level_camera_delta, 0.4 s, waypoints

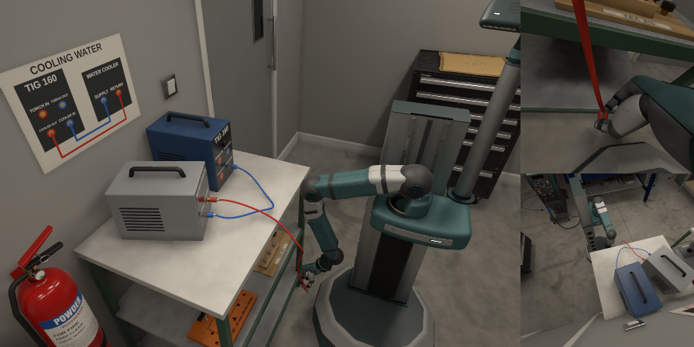R 167 1337 944, -17 91 -38, -61 21 77, 5, tips 15 32 124, 16 58 125, 6 45 63. Base. Camera 1725, -2 59 81, 100 3 0

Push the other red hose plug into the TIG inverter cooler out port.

R552396511508464465495t505535483i507466481m500500500 B500500500
